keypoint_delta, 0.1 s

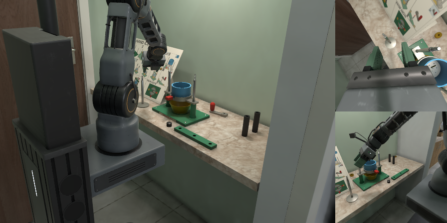R -72 374 1361, -20 70 68, 96 1 28, 48. Base. Camera 591, 1 40 92, 100 -2 0

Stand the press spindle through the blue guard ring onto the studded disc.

R480510540480502484483502502 B500500500
